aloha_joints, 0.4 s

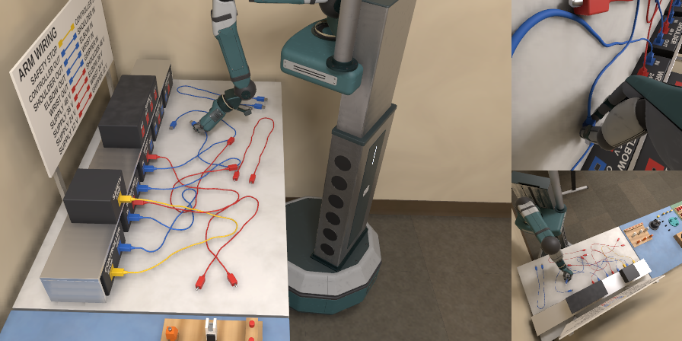R joints -42 75 120 -67 -78, 417 277 818, 81 -7 -59, -9 97 -24, 3, tips 19 34 124, 16 58 126, 7 45 63. Torso joints 797. Base. Camera -539 1282 1814, 43 -62 -66, -82 -58 1
[-0.727, 1.312, 2.097, -1.175, -1.368, 0.03, 0.019, 0.034, 0.124, 0.016, 0.058, 0.126, 0.007, 0.045, 0.063, 0.797, 0.000, 0.000, 0.000]

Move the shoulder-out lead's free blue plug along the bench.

[-0.734, 1.312, 2.086, -1.163, -1.363, 0.00, 0.019, 0.066, 0.109, 0.023, 0.025, 0.108, 0.007, 0.045, 0.063, 0.797, 0.000, 0.000, 0.000]
